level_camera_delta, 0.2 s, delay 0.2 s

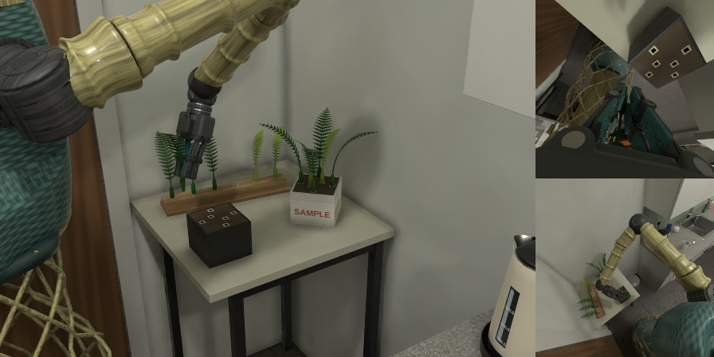R -225 673 1437, -23 87 -44, 84 -5 -54, 11. Base. Camera 893, -1 44 90, 100 3 0

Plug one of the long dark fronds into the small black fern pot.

R522526481503550501489
